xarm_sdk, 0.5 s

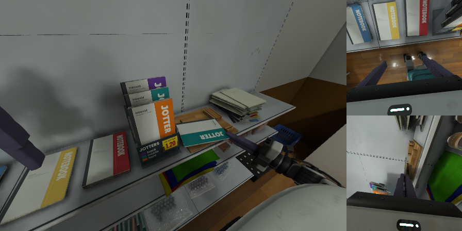R 354 -434 36, 96 27 0, 0 0 -100, 5. L 334 165 263, 0 0 -100, 0 -100 0, 128. Base. Head -28 36. Camera 147 -41 417, 71 -38 -59, -47 -88 0
right.set_servo_cartesian([354.0, -434.2, 36.1, -90.2, -0.1, -74.2])
right.set_gripper_position(32)
left.set_servo_cartesian([333.8, 165.5, 263.1, 180.0, 0.0, 0.0])
left.set_gripper_position(850)
base.move(0.0, 0.0, 0.0)
head.move(-27.9, 36.2)

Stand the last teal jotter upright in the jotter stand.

right.set_servo_cartesian([331.3, -445.1, 144.9, -85.4, -15.5, -58.3])
right.set_gripper_position(0)
left.set_servo_cartesian([333.7, 165.7, 263.1, 180.0, 0.0, 0.0])
base.move(-0.1, 0.0, 0.0)
head.move(-27.8, 36.3)
